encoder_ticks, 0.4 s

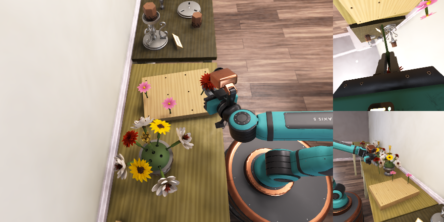R joints -4 -29 136 -81 54 104, 480 -150 238, 58 -76 -29, 81 58 9, 10. Base. Camera 484 285 888, 18 -42 -89, -97 -22 -9
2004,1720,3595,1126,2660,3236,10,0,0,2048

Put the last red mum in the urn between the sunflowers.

1821,1697,3595,1003,2693,3311,0,0,0,2048
